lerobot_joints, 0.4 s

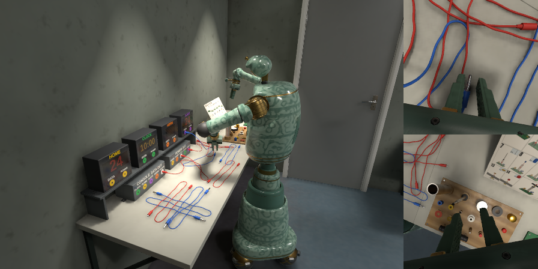R joints 55 87 -28 98 140 -122 18, 409 -502 355, 20 15 -97, 60 -80 0, 29. L joints 71 14 -101 95 76 -64 31, 401 -60 42, 9 -36 -93, -96 -27 1, 20. Torso joints 352. Base. Camera -164 1469 753, 38 -86 -34, -92 -40 -2
{"right_j1.pos": 55.5, "right_j2.pos": 87.0, "right_j3.pos": -28.1, "right_j4.pos": 98.2, "right_j5.pos": 139.5, "right_j6.pos": -121.9, "right_j7.pos": 17.5, "right_grip.pos": 27, "left_j1.pos": 71.1, "left_j2.pos": 14.2, "left_j3.pos": -100.7, "left_j4.pos": 94.9, "left_j5.pos": 76.2, "left_j6.pos": -64.3, "left_j7.pos": 31.4, "left_grip.pos": 18, "t1.pos": 352.4, "forward.pos": 0.0, "left.pos": 0.0, "turn_left.pos": 0.0}

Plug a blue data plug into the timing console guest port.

{"right_j1.pos": 55.5, "right_j2.pos": 87.0, "right_j3.pos": -28.1, "right_j4.pos": 98.2, "right_j5.pos": 139.5, "right_j6.pos": -121.9, "right_j7.pos": 17.5, "right_grip.pos": 27, "left_j1.pos": 68.6, "left_j2.pos": 12.3, "left_j3.pos": -101.4, "left_j4.pos": 91.1, "left_j5.pos": 73.9, "left_j6.pos": -62.2, "left_j7.pos": 28.9, "left_grip.pos": 18, "t1.pos": 352.4, "forward.pos": 0.0, "left.pos": 0.0, "turn_left.pos": 0.0}
